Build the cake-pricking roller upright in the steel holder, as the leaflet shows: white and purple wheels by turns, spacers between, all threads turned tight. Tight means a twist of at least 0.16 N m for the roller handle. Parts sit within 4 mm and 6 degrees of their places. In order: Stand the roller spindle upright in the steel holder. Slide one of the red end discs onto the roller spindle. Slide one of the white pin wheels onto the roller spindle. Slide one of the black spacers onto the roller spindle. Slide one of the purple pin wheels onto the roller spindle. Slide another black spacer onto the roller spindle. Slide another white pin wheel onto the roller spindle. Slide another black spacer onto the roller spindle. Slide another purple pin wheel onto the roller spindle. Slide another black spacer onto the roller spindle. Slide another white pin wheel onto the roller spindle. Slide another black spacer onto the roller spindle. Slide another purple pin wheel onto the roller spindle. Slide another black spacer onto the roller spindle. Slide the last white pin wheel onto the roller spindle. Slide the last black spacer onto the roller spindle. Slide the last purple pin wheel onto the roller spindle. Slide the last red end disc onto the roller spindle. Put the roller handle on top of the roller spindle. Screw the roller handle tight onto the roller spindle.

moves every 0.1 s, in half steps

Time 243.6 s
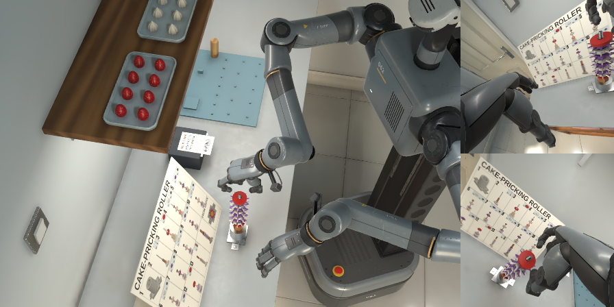C557 R513846447500600497402501518030t517515608i527578609m506544574r487540566e539783536 L540850396500600500596500527096t517513622i529394623m506393625r482393621e650788374

R507472545r500500501
R505486534e497486528
hold
hold
hold
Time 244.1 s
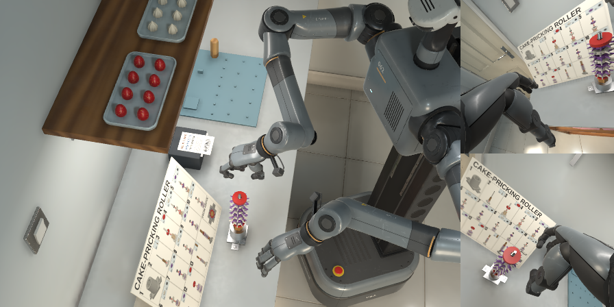C557 R514842454500600497402501518030t517515608i527578609m506544575r487540567e538780542 L540849397500600500596500527096t517513622i529394623m506393625r482393621e649788374

hold
Rt500500501i500501502m500500501
Rt500496507i500507509m500501512
Rt500487513i501517514m500514534
Rt500477512i502522511m500544545
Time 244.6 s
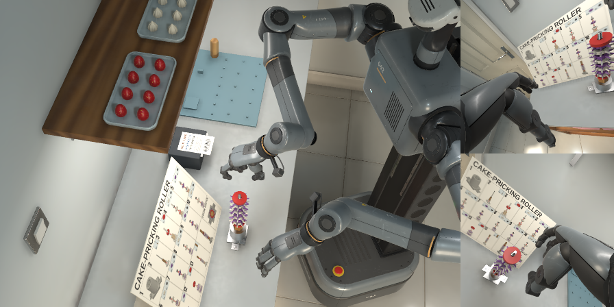C557 R514842454500600498402501518041t517509616i527587620m506546591r487540567e538780542 L540849397500600500596500527096t517513622i529394623m506393625r482393621e649788374

Rt500478506i501516505m500557534
Rm500542513
Ri500504499m500523501
Rm500510499
hold
